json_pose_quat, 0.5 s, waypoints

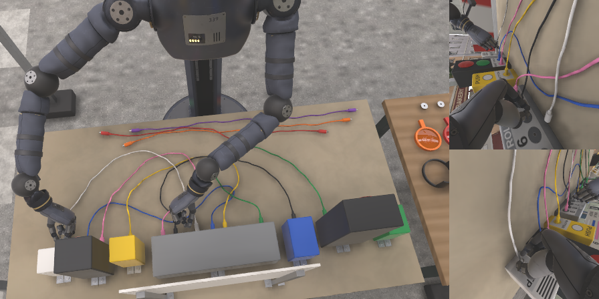R 615 -523 47, 73 -25 -64, -1 93 -37, 4, tips 15 33 125, 16 61 125, 6 44 74, -10 40 66, -21 40 60. L 616 -117 52, 71 8 -70, 2 99 14, 0, tips 12 -39 123, 18 -49 125, 6 -44 68, -10 -42 61, -22 -40 55. Base. Camera 867 -47 1274, -38 6 -92, 11 99 2
{"right": {"position": [0.615, -0.523, 0.047], "rotation": [0.391, -0.081, 0.901, -0.171], "gripper": 0.004, "thumb": [0.015, 0.033, 0.125], "index": [0.016, 0.061, 0.125], "middle": [0.006, 0.044, 0.074], "ring": [-0.010, 0.040, 0.066], "little": [-0.021, 0.040, 0.060]}, "left": {"position": [0.616, -0.117, 0.052], "rotation": [0.385, 0.036, 0.920, 0.059], "gripper": 0.000, "thumb": [0.012, -0.039, 0.123], "index": [0.018, -0.049, 0.125], "middle": [0.006, -0.044, 0.068], "ring": [-0.010, -0.042, 0.061], "little": [-0.022, -0.040, 0.055]}, "base": [0.000, 0.000, 0.000]}

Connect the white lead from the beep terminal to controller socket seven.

{"right": {"gripper": 0.000, "thumb": [0.015, 0.038, 0.124], "index": [0.017, 0.052, 0.126], "middle": [0.006, 0.044, 0.075], "ring": [-0.010, 0.041, 0.066]}, "left": {"thumb": [0.015, -0.041, 0.123], "index": [0.018, -0.048, 0.124], "little": [-0.021, -0.040, 0.055]}}
